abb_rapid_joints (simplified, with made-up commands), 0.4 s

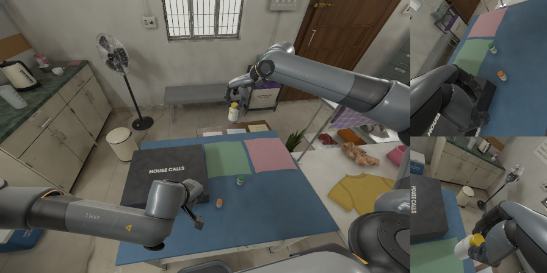R joints 62 80 -52 107 95 -58 0, 614 -236 406, 0 0 -100, 75 66 0, 19, tips 17 28 123, 25 64 125, 6 63 124, -14 43 57. L joints 61 51 -95 142 26 -72 75, 332 -13 209, -11 12 -99, -76 63 16, 29, tips 17 -24 123, 26 -70 125, 6 -69 124, -13 -40 67. Torso joints 798. Base. Head -11 46. Camera 130 -17 755, 68 -14 -72, -20 -98 0
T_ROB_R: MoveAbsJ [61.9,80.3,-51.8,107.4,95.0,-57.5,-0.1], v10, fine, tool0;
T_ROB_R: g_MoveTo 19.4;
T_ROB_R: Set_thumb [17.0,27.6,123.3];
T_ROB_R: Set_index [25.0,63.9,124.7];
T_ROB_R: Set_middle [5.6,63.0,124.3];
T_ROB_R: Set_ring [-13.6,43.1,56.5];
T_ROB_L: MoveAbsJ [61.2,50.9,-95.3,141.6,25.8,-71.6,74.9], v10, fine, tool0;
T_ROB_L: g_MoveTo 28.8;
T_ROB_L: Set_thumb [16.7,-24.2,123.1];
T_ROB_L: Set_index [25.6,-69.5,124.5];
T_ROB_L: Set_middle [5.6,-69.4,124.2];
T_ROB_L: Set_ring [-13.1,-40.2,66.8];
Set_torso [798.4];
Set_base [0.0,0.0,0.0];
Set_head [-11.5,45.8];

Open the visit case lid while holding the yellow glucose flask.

T_ROB_R: g_MoveTo 4.4;
T_ROB_R: Set_thumb [18.8,42.4,119.2];
T_ROB_R: Set_index [24.1,56.7,122.7];
T_ROB_R: Set_middle [5.6,56.2,121.4];
T_ROB_R: Set_ring [-13.5,42.8,56.4];
T_ROB_L: MoveAbsJ [50.4,54.4,-102.7,140.9,-4.9,-72.7,84.8], v150, fine, tool0;
T_ROB_L: g_MoveTo 28.5;
T_ROB_L: Set_thumb [16.8,-23.9,123.0];
T_ROB_L: Set_index [25.8,-69.3,124.6];
T_ROB_L: Set_middle [5.6,-69.5,124.2];
T_ROB_L: Set_ring [-13.1,-40.0,66.1];
